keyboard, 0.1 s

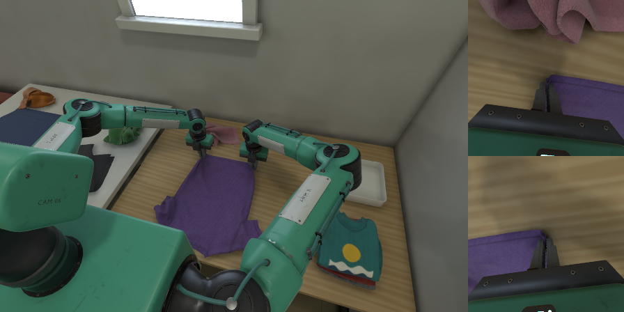R 41 847 641, -1 100 -1, 96 0 -29, 5. L -185 847 713, 0 100 -1, 96 0 -28, 5. Base. Camera 871, -4 77 64, 100 5 0

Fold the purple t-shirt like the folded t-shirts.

R> d1 w1 z2 L> d1 w1 z2
